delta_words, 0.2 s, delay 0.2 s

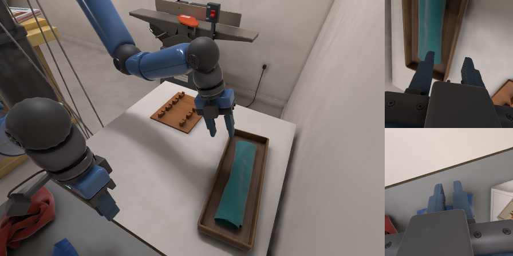R -160 415 183, 23 97 -13, 83 -26 -48, 16. L 103 392 407, 32 94 -12, -88 34 33, 44. Base. Camera 1323, 3 69 73, 100 -4 0

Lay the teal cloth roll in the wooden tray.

R right 0 L left 14 up 10 away 26 tipaway 0
